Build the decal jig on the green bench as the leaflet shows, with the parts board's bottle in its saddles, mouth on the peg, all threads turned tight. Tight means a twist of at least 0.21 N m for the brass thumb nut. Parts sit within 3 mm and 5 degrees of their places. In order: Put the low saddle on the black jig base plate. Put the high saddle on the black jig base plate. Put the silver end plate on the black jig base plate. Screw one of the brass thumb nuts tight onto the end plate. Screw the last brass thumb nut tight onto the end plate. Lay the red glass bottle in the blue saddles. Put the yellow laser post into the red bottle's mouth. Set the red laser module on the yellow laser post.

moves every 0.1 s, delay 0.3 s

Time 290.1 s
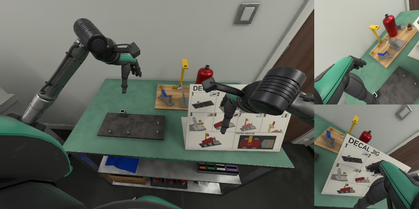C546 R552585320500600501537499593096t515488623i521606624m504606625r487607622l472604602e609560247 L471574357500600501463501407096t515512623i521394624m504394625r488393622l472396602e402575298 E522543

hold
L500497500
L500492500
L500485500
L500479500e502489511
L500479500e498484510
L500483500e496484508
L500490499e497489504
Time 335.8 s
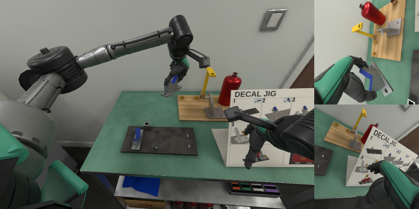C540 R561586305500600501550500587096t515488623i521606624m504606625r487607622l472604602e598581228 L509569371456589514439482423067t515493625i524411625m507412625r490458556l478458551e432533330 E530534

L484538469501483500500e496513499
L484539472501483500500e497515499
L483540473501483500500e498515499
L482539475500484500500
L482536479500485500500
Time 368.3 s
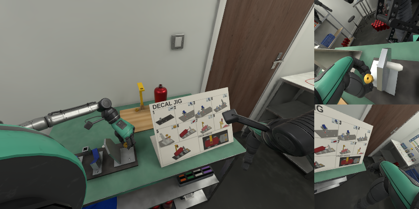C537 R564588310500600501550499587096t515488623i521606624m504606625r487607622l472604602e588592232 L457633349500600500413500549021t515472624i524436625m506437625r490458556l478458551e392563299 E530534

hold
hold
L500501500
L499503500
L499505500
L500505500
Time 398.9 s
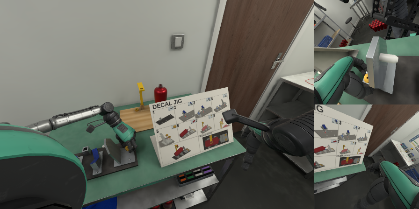C537 R564588310500600501550499587096t515488623i521606624m504606625r487607622l472604602e588592232 L457637348500600501415499553035t515478625i524428626m506428625r490460565l479461558e393564300 E530534

L500500500t500495500i499501500m500501500
Lt500496500
Lt500499499i499503499m500503499
Lt501486495i499511497m500510496r500499499l500500499
Lt503473489i498518494m499517493r500500497l500500497
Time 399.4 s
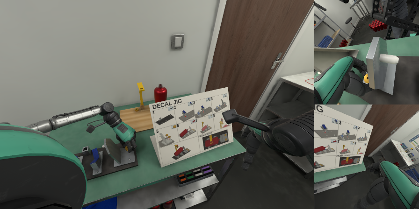C537 R564588310500600501550499587096t515488623i521606624m504606625r487607622l472604602e588592232 L457637348500600501415499553024t515470625i524433626m506432626r490460566l479461560e393564300 E530534

Lt504464483i497522492m499521491l501500497
L500500500500502500500i497520493r500500497
L500499501500512500500r500500497l501499498
L500499501500523500500l501499498
L501500501500530500500r500500497l500500498
L501500501500531500500t501466484l500500498
L501499500500531500500r500499497l500500498
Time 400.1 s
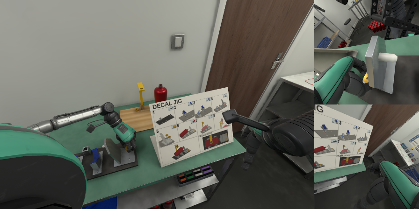C537 R564588310500600501550499587096t515488623i521606624m504606625r487607622l472604602e588592232 L457638348500600501421500561018t517468624i525436625m506434625r490460561l479460555e396567302 E530534

L500499500500531500500
L500500500500531501500m499517492r500499498l500499498
L500499500500529501500
L499499500500519500500t497466483r500499499
L499499500500508500500
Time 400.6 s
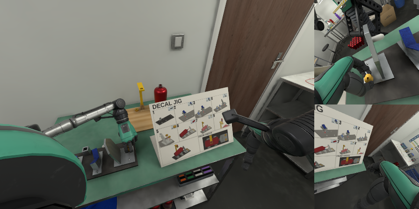C537 R564588310500600501550499587096t515488623i521606624m504606625r487607622l472604602e588592232 L457638349501600501464500593018t520468624i525436625m506436625r490459558l478460553e406574308 E530534

Lt494467484i496520492r500498499
hold
Lt495475490i496515495m502513494
Lt497491498i498505499m501504499r500501500
L500498500500497500500t500501500i500499500m500499500
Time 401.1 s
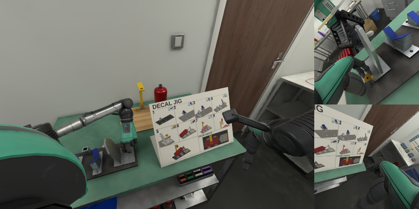C537 R564588310500600501550500587096t515488623i521606624m504606625r487607622l472604602e588592232 L457638349500600500486500599016t522467623i525436625m503437625r490457556l478459551e409575309 E530534

L500498500500484500500i501499500m500499500
L500499500500469500500t500501499i500499499m500498499
L499499499501461500500t500501500i500498500
L500499499501459500500t499506500i499495500m500495500r500501502l500501501
L500500500500458499500t496508500i499494500m501492500r500501504l501502503e471478483
L500500500500461499500t495507501i499497500m503494501l501501505
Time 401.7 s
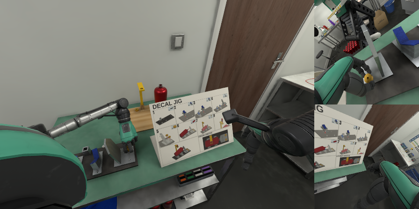C537 R564588310500600501550500587096t515488623i521606624m504606625r487607622l472604602e588592232 L457637349499600501452499588022t522470623i526433625m503433625r490458556l478459551e403573306 E530534

L499500500500475499500t495504501i499499500m503499500r500501506l500501504
L499500499500490499500
Lt498500500r500500504l500500502
hold
L500500499500500500500r500500502l501500502
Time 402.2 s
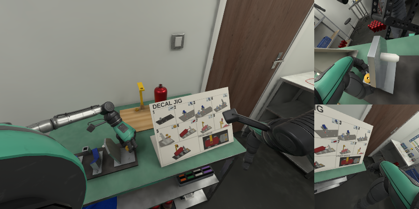C537 R564587310500600501550499587096t515488623i521606624m504606625r487607622l472604602e588591232 L457637349500600501415500553036t516479625i524428625m506428625r490460563l478461556e393564300 E530534

hold
Lt500497500i500503500m500502500l500500502
L500500500t500495500i500505500m500504500l500500501
Lt500495500i500505500m500504500
Lt500495500i500506500m500504500
Lt500496500i500506500m500505500
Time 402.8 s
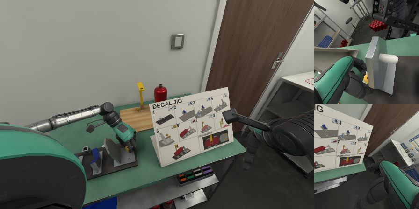C537 R564587310500600501550499587096t515488623i521606624m504606625r487607622l472604602e588591232 L457637348500600501415500553031t515476624i524431626m506430625r490460566l479461559e393564300 E530534

Lt500496500i499500500m500499500
Lt500498500
Lt501487496i498509497m500507497r500499499l500500499
Lt502475490i498518495m500515495r500500497l500500497
Lt502475490i498518495l501500497
L500500500500502500500r500500497
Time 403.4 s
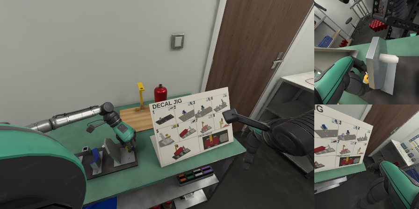C537 R564588310500600501550499587096t515488623i521606624m504606625r487607622l472604602e588591232 L457637348500600501415500553022t515469624i523433626m506432625r490460566l479461559e393564300 E530534

L500500500500512500500t503474490m499513495r500500497l501499498
L500500501500523500500t503473489i497517494l500500498
L500500501500530500500t503470487i497518493m499515494r500500497l500500498
L500499500500531501500t501467484i497521492m500516493l500500498
L500499500500531501500t499466483i497523491r499500497l500499498
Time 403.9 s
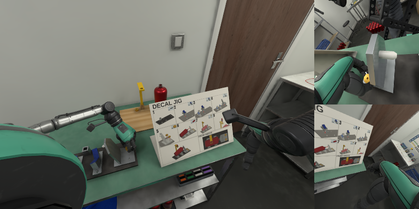C537 R564587310500600501550499587096t515488623i521606624m504606625r487607622l472604602e588592232 L457637348501600501424500565019t518469624i524435626m506435625r491460561l479460555e396567302 E530534

L499499500500531500500t497466483l500499498
L499499500500531500500t495466484r500499498l500499498
L500499500501529500500t493467484
L501499501501519501500
Lt492468484i497520492m500516492r499499499l500499499
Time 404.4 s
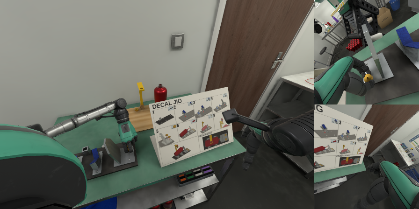C537 R564587310500600501550499587096t515488623i521606624m504606625r487607622l472604602e588591232 L457638348501600500469500595016t523467623i524436625m505436625r490460558l479459552e406574308 E530534

L501499501500502500500
Lt490468484r500498499
hold
Lt496476490i499515495m501512495r500499500
L501498501t496491498i500505499m501504499r499501500
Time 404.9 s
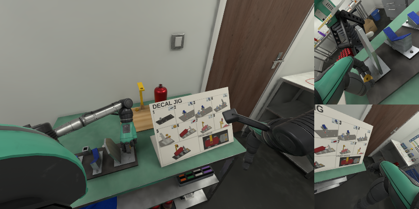C537 R564587310500600501550499587096t515488623i521606624m504606625r487607622l472604602e589591232 L457638348500600500485500599015t523466623i523436625m504436624r490458556l478458551e409575310 E530534

Lt500501500i500499500m500499500
L500497501t499501500i499499500r500501500
L500496501t499502500i499499500m500498500
L500492500t499502500i499499500
L500486500t498507500i500496499m500495499r500500502l500501501e495489503
L500480501500498500500t495512501i500491499m501489500r500500504l500501503e493484504
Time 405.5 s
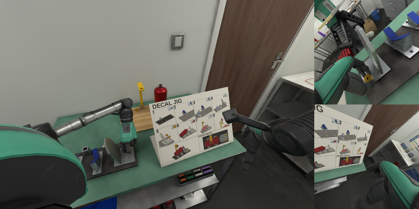C537 R564588310500600501550500587096t515488623i521606624m504606625r487607622l472604602e588591232 L457637349500600501486499599020t524468624i523433626m504433625r490459556l478458551e409574309 E530534

L501477502500495500500t494510501i501492500m501492501r500501503l501503504e493485503
L501483503500490500500t494506500i501496500m501497500r500501506l501501505
L500490504499485500500m501501500
L499497504499482500500t498501500r500500504l500500502
L500498505499481499500t499501500r500500502l500500502
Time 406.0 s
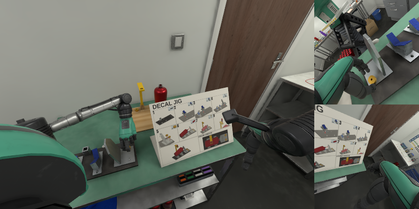C537 R564588310500600501550499587096t515488623i521606624m504606625r487607622l472604602e588592232 L457629349500600501481499598041t519480624i523425625m505424625r490459560l478461554e406569311 E530534

L500499505500481499500r500500502
L500499505500481499500t499500500l500500502
L500499505500481500500
L500499506500481500500
L500499507499481499500
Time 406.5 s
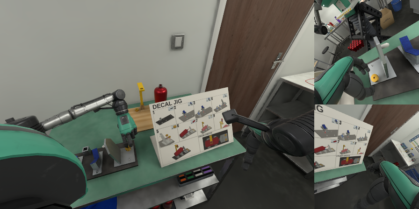C537 R564588310500600501550500587096t515488623i521606624m504606625r487607622l472604602e588592232 L457627352501600500451500587042t516482624i524425625m506425625r490460565l478460558e402567308 E530534

L499499508499482499500
L500499509500482499500
L500499510500482500500l501500500
L500499511500481500500
L500498512500481499500
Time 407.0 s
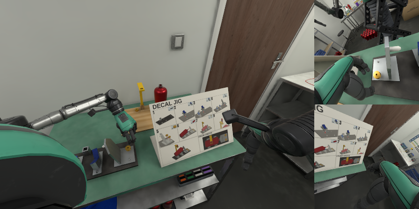C537 R564588310500600501550499587096t515488623i521606624m504606625r487607622l472604602e588592232 L457627355502600499425502567042t515482624i524425625m506425625r490460566l478461559e398564306 E530534

L500499512500482499500
L500499513500482499500
L500499514500481499500
L500499515501481500500
L500499516501482500500
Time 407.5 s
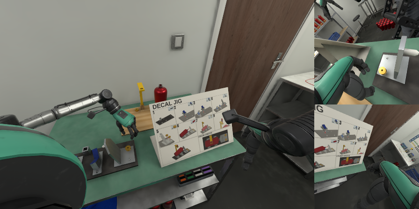C537 R564588310500600501550499587096t515488623i521606624m504606625r487607622l472604602e588592232 L458626361503600499408503539042t515482624i524425625m506425625r490460566l479461559e395562304 E530534

L501499517500482499500
L500499518500481499500
L500500518500481499500
L500500519501482500500
L501500519501482500500
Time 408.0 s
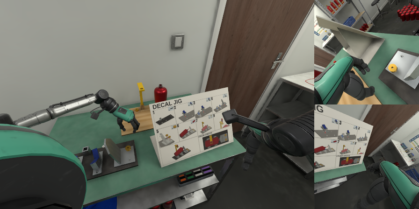C537 R564588310500600501550499587096t515488623i521606624m504606625r487607622l472604602e588592232 L458626369504600500400504507042t515482624i524425625m506425625r490460566l479461559e394560303 E530534

L501500520501481499500
L500500521501481499500
L500500522500481500500
L501501522500482500500
L501501523501482499500
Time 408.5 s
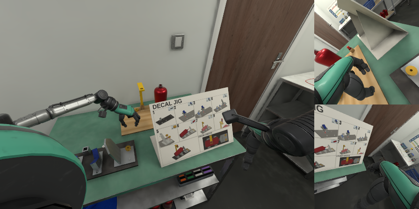C537 R564588310500600501550499587096t515488623i521606624m504606625r487607622l472604602e588592232 L458626379505600502404506474042t515482624i524425625m506425625r490460566l479461559e394560303 E530534

L501501523501482499500
L500501523501482500500
L501501524501482500500
L501501524501482500500
L501501525501482500500
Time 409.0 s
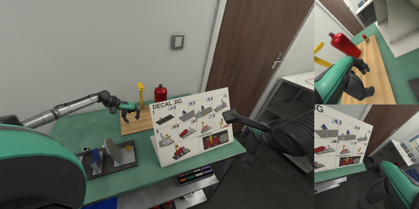C537 R564588310500600501550499587096t515488623i521606624m504606625r487607622l472604602e588592232 L458627391506600503417506445042t515482624i524425625m506425625r490460566l479461559e398564306 E530534

L500502525501481500500
L500502526501481500500
L501503526501481500500
L501503526501482501500
L501503525501482501500
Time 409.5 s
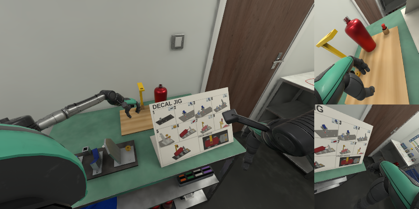C537 R564588310500600501550499587096t515488623i521606624m504606625r487607622l472604602e588592232 L458627404505600506439507421042t515482624i524425625m506425625r490460566l479461559e404568310 E530534

L501502525501482501500
L501503525501482500500
L500504525501482500500
L500504524501482501500
L501503522501483501500
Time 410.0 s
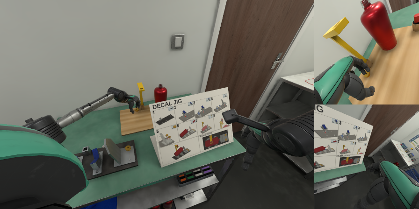C537 R564588310500600501550499587096t515488623i521606624m504606625r487607622l472604602e588592232 L459629417503600508467508406042t515482624i524425625m506425625r490460566l479461559e415573315 E530534

L501502516501486501500
L500502510501491501500
L500501505
hold
L500499500500499500500
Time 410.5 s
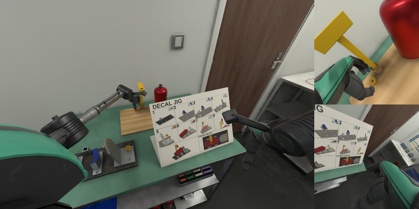C537 R564588310500600501550499587096t515488623i521606624m504606625r487607622l472604602e588592232 L459630428501600509495509401042t515482624i524425625m506425625r490460566l479461559e428574320 E530534

hold
L500500499500500500500
hold
hold
L498503501
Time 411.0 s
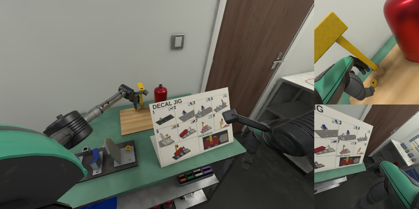C537 R564588310500600501550499587096t515488623i521606624m504606625r487607622l472604602e588592232 L459631429500600509497509400042t515482624i524425625m506425625r490460566l479461559e429574321 E530534

L496508501
L496515501500499501500
L497520500
L498519500
L499515499
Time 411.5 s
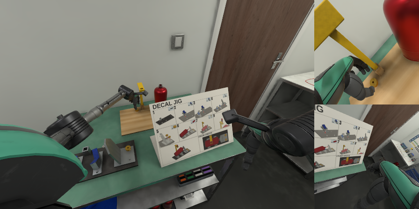C537 R564588310500600501550499587096t515488623i521606624m504606625r487607622l472604602e588592232 L458633429500600509497509400042t515482624i524425625m506425625r490460566l479461559e430575321 E530534

hold
hold
L500501500
hold
hold
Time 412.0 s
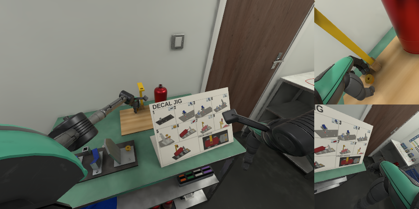C537 R564588310500600501550499587096t515488623i521606624m504606625r487607622l472604602e588592232 L457640429499600509498509400042t515481624i524425625m506425625r490460566l479461559e432576321 E530534

L500502500t500498500i500503500m500503500
L500504500t500496500i500505500m500505500
L500505500i500505500m500505500
Lt500495500i500505500m500505500
Li500505500m500505500
L499504501t501495500i500505500m500505500
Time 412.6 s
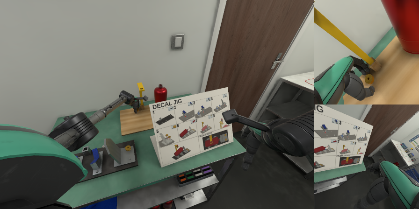C537 R564588310500600501550499587096t515488623i521606624m504606625r487607622l472604602e588592232 L458640429500600509498509400037t514481624i524429625m506429625r490460566l479461559e433576322 E530534

L499505501i500505500m500505500
Lt501494500i500505500m500505500
Li500505500m500505500
L499504501t501493500i500505500m500505500
L499505501t501493500i500506500m500505500
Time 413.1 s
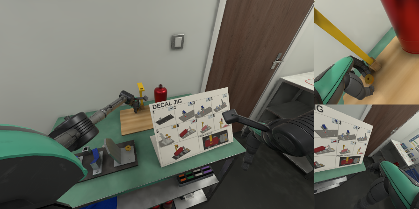C537 R564588310500600501550499587096t515488623i521606624m504606625r487607622l472604602e588592232 L458640429500600509498509400029t514480625i524436625m506436625r490460566l479461559e433576322 E530534

Lt501497500i500501500m500503500
L499502500t501492499i499502499m500501499
L499498500t501488497i499503498m500503498r500500498l500500498
L500492501t501485496i499506498m500505497r500500497
L500488501r500500497l501500497
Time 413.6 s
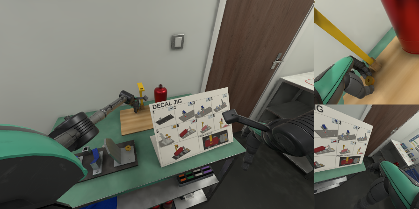C537 R564588310500600501550499587096t515488623i521606624m504606625r487607622l472604602e588592232 L457640429500600509498509400023t515479625i524440626m506441626r490460566l479461559e433576322 E530534

L500490500r500500497
Lt500488498i498507498r500500497l501500498
Lr500500497l500500498
hold
Lr500499497l500500498
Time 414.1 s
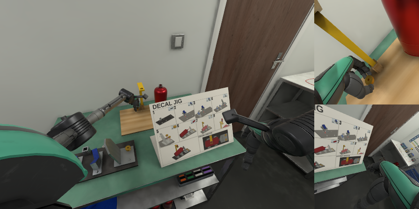C537 R564588310500600501550499587096t515488623i521606624m504606625r487607622l472604602e588592232 L457637429499600509498509400020t515476624i524440626m506441625r490460562l479461556e431575321 E530534

hold
Lt501487497r500499498l500499498
L501499500
Lr499499498
hold
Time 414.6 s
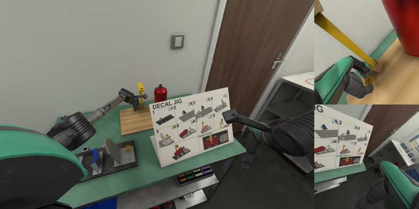C537 R564588310500600501550499587096t515488623i521606624m504606625r487607622l472604602e588592232 L457637429499600510498509400021t514476625i524440626m506441625r490459558l479460553e431575321 E530534

Lr500499499l500499499
hold
L500499498500501500500
L500499495500504500500
L499498490500508500500
L500498485500512499500
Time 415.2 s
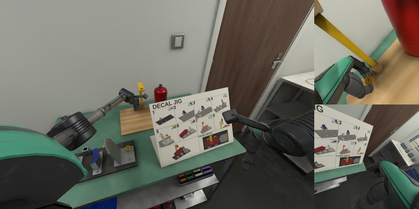C537 R564588310500600501550499587096t515488623i521606624m504606625r487607622l472604602e588592232 L458637429499600510498509400021t514476625i524440626m506441625r490458556l478459551e431575321 E530534

L500496481500515499500
L500496478499517500500
L500496477499518500500e472492490
L501496476499518499500
L501495475500518499500
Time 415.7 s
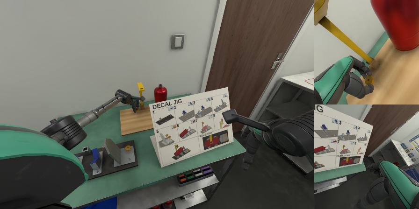C537 R564588310500600501550500587096t515488623i521606624m504606625r487607622l472604602e588592232 L458635422501600510479510403021t514476625i524440626m506441625r490458556l478459551e420576316 E530534

L501495475500518499500
L501495475499518500500
L500495475499518500500
L500495474499518499500
L500495473499518499500
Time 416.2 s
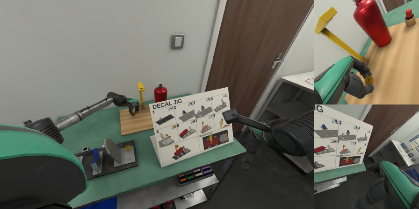C537 R564588310500600501550500587096t515488623i521606624m504606625r487607622l472604602e588592232 L458633410504600509450510414021t514476625i524440626m506441625r490458556l478459551e407571311 E530534

L501495474499518500500
L501495474499518500500
L501495473499518499500
L501495473499518499500
L501495473499518500500
